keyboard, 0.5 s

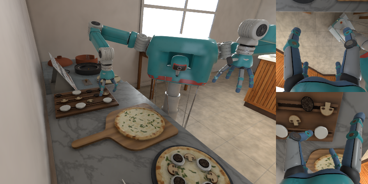R -157 415 821, 0 100 0, 97 0 -23, 65, tips 0 -40 123, 91 0 113, 0 39 123, -91 0 113. L 421 237 598, 0 100 0, -97 0 23, 126, tips 0 73 123, 73 0 123, 0 -73 123, -73 0 123. Base. Camera 1375, 3 46 89, 100 -6 0

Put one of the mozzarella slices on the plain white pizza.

R> a2 f25 s2 index 1 0 -2 ring -1 0 -2
